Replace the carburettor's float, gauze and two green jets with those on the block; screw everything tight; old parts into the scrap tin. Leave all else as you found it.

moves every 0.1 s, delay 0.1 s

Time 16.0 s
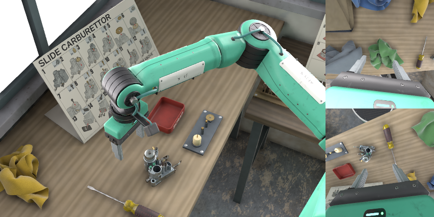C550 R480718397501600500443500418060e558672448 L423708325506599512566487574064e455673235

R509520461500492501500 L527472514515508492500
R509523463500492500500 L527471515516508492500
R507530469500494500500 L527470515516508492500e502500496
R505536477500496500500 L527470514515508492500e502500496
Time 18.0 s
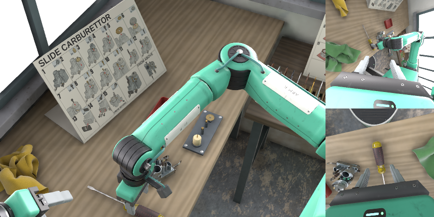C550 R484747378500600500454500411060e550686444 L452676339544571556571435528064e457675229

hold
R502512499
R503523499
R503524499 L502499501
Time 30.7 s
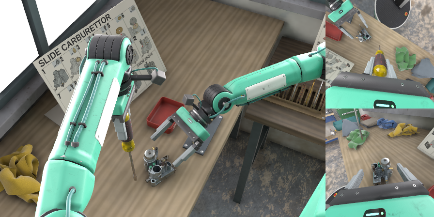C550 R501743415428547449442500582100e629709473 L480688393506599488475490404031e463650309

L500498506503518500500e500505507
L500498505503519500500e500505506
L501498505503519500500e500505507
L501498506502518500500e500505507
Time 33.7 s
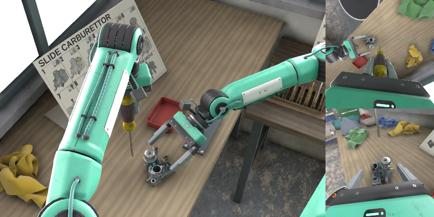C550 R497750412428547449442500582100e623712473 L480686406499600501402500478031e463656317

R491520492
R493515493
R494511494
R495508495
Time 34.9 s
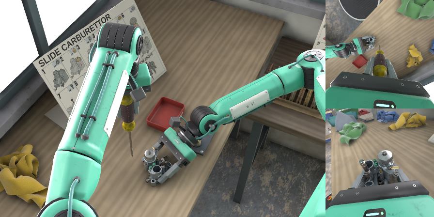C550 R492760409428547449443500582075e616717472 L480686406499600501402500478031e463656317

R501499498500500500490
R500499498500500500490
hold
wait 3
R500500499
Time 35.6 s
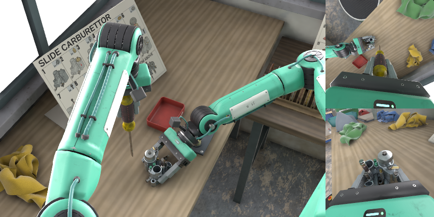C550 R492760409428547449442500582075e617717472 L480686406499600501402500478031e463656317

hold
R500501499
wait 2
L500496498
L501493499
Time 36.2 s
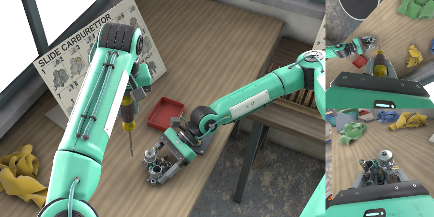C550 R492760409428546449442501582075e617717472 L480686406499600501403500478031e463656317

L507494503
L512497508500501500500
L515499510e509497513
L515499510
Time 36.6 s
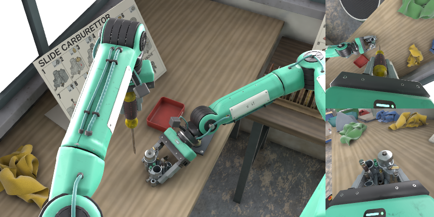C550 R492760409428546449442501582075e617717472 L484685408500600500402500479031e466655321

L515499509
L515499509
L515499509
L514501508
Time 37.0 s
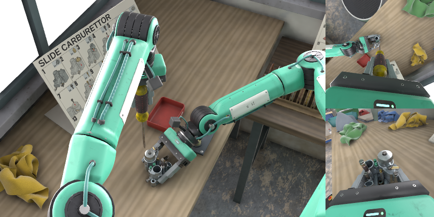C550 R492760409428546449442501582075e616717472 L490685413499600500402500479031e469654326

L509509505
L503517501e498506502
L500517498
L500510498
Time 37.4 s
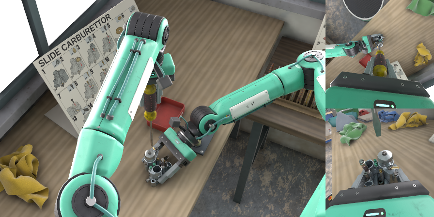C550 R492760409428546449442501582075e616717472 L493690415499600500402500479031e469656327

L500504498
hold
hold
hold
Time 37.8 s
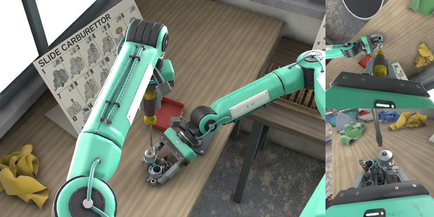C550 R492760409428546449442501582075e616717472 L493692415500600501402500479031e469657327

hold
hold
L499499498
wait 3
L501501498501501500500
L501504498
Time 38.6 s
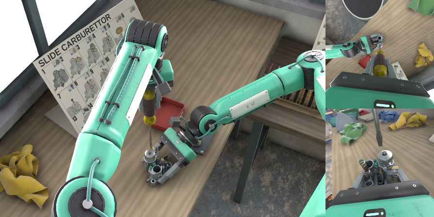C550 R492760409428546449442501582075e616717472 L493693415500600501402500479031e468657327

L500505499501500500500
L499504500
hold
L500500499
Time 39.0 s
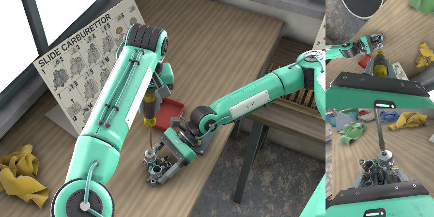C550 R492760409428546449442501582075e616717472 L493695415500600502402500479031e467658327

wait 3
L500499498
L499500498
L498500497
L498500497
L499500497
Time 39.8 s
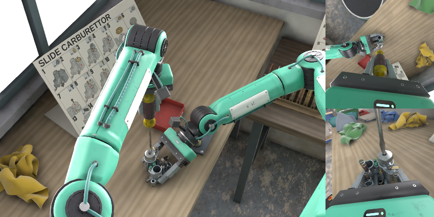C550 R492760409428546449442501582075e616717472 L492695415500600502402500479031e467659326

L499501497
L498501497
L498501498
L498501498
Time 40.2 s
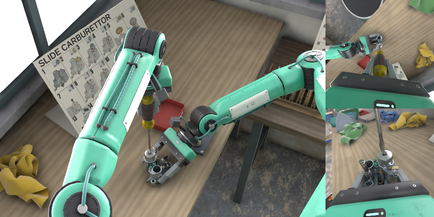C550 R492760409428546449442501582075e616717472 L492696415500600502402500479031e466659326

hold
R500499499500500500500 L501499499
L501499499
hold
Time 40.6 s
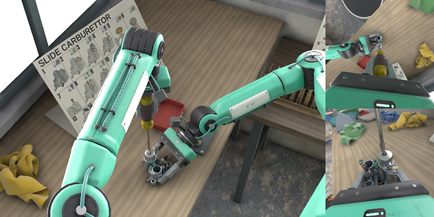C550 R492760409428546448442501582075e617717472 L491696415500600502402500479031e466659326

hold
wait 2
L501498499
hold
hold
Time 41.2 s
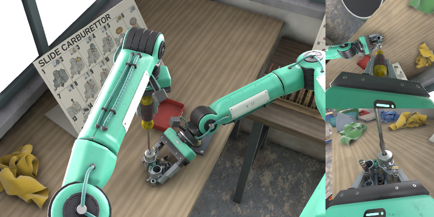C550 R492760409428546448442501582075e617717472 L492696415500600502402500479031e466659326

hold
L501499499
L502499500
L503499500
L503500500
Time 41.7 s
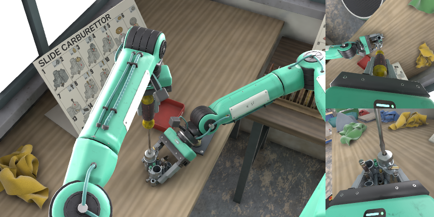C550 R492760409428546448442501582075e617717472 L492696415500600502402500479031e467659326

L501501498
L499501497
L498501497
hold
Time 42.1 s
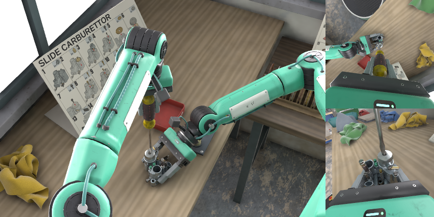C550 R492760409428546448442501582075e617717472 L492696415500600502402500479031e466660326

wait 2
L501499498
L501497498
hold
L499498500
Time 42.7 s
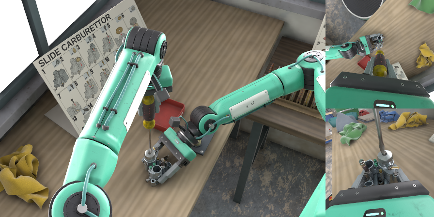C550 R492760409428546448442501582075e617717472 L493696415500600502402500479031e467659326

L499500500
hold
L499500497
L498499497
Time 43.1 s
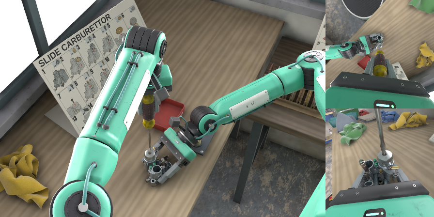C550 R492760409428546448442501582075e617717472 L492696415500600502402500479031e467660326

L498499497
L498499497
L499500498
L501501499
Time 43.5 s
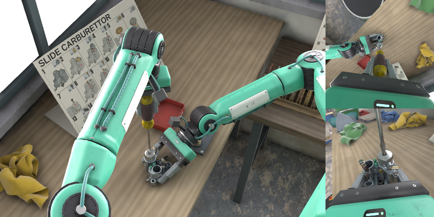C550 R492760409428546448442501582075e617717472 L491696415501600502402501479031e466660326

hold
hold
hold
L500499498500479501500e503495501
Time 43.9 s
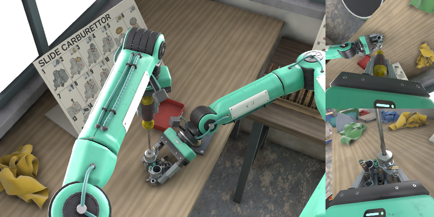C550 R492760409428546448442501582075e617717472 L492697415500600502402500479031e466660326

L500499498500457501500
L500499498500449501500e506488500
L500499498500448501500
L500499498500448501500e506490501
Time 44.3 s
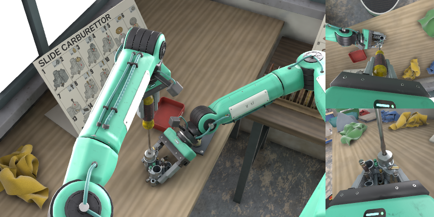C550 R492760409428546448442501581075e616717472 L492697415499600502431501428031e468656325

L500498498500448501500
L499498498500448501500e508488501
L500498498500448501500
L500498498500448500500e508488501
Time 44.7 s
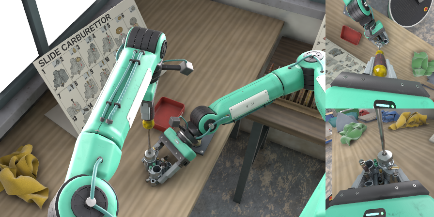C550 R492760409428546448442501582075e617717472 L492697415498600500502500400031e470651325

L500499498500449500500
L500499499500449500500e509489501
L500499499500449501500
L500498498500448501500e509488501
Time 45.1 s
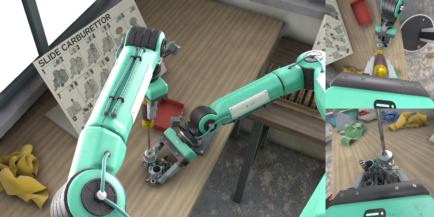C550 R492760409428546448442501582075e616717472 L492697415499600499572500430031e474646324

L500498498500449501500
L500498498500449501500e510488500
L500498498500453502500
L500495498500473502500
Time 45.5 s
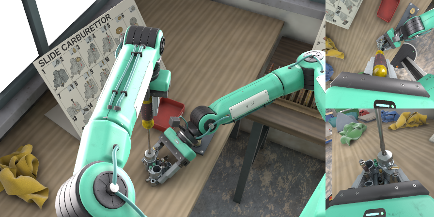C550 R492760409428546448442501582075e616717472 L492697415501600498600499499031e477640324

L499493498500499501500
L499494498500525501500e498505503
L500497498500544500500e494510503
L501499499500551500500
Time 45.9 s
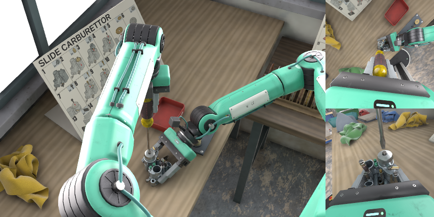C550 R492760409428546448442501582075e616717472 L492695415499600498599501489031e477641324

L500499499500552500500e490515504
L500499498499552500500e492513503
L500499498500552499500
L500499498500552499500e492514503
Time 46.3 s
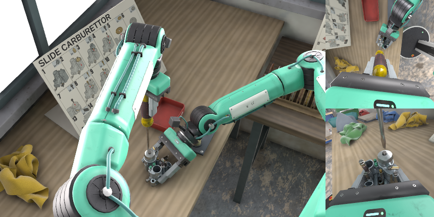C550 R492760409428546448442501582075e616717472 L492695415498600499562500422031e472647324

L500500499500553500500
L501499499500553500500e494513503
L501500499500552500500
L500499498500552500500e494513503
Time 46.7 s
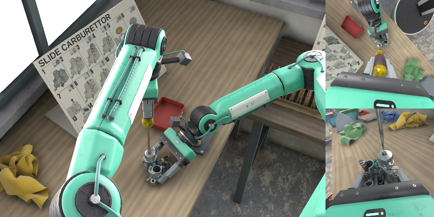C550 R492760409428546448442501582075e617717472 L491695415498600500488500401031e470653325

L500500498500553500500
L500500499500552500500e496511503
L500501498500552500500
L501500498500552500500e496512503
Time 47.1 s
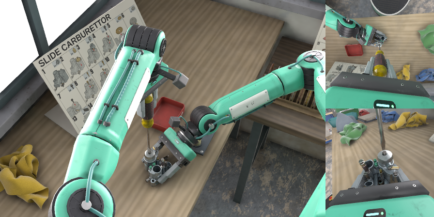C550 R492760409428546448442501582075e617717472 L491695415498600501421500438031e467658326

L500500498500549499500
L501500499500531499500
L501501499500511500500
hold
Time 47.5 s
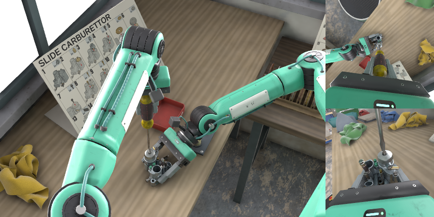C550 R492760409428546448442501582075e617717472 L491696415500600502400500491031e466661327

L502499499
L503499500
hold
L501500499
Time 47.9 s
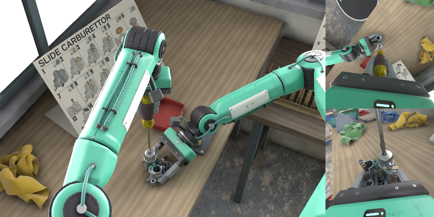C550 R492760409428546448442501582075e617717472 L492696415499600502400500491031e467661327

L499501498
hold
hold
hold
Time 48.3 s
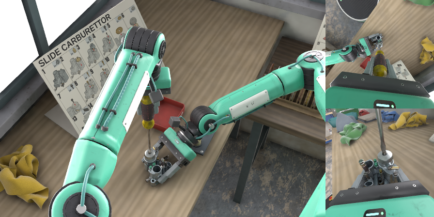C550 R492760409428546448442501582075e617717472 L492697415500600502400500491031e466662327

L500499498500478500500e502494499
L500499498500456500500
L500499498500447500500e504490499
L500499498500446501500
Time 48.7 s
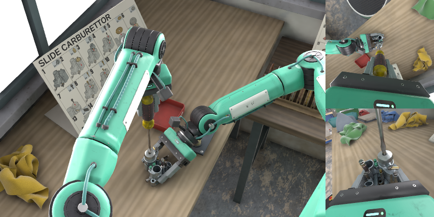C550 R492760409428546448442501582075e617717472 L492697415500600502413500451031e467658326

L500499498500446501500e506489500
L500499498500447501500
L500498498500447501500e507489500
L500498498500446501500e508487500
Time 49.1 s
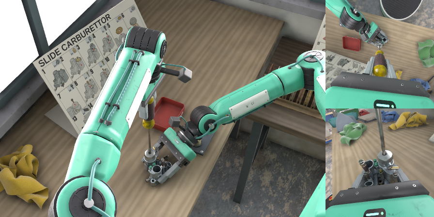C550 R492760409428546448442501582075e617717472 L492697415499600501475500403031e469653325

L500498498500446501500
L500499498500447501500e508489501
L499499498500446501500e509487500
L500498498500446501500
